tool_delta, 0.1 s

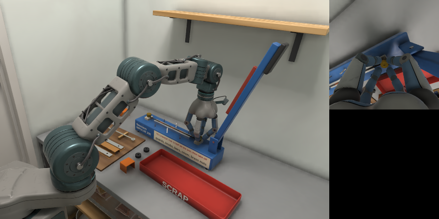R 169 481 771, 0 100 0, -39 0 -92, 25, tips 0 -22 158, 22 0 158, 0 22 157, -22 0 158. Base. Camera 587, 3 44 90, 100 -6 0

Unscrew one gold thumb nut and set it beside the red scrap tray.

R500500500500500522499t500500500i500500500m500499499r500500500
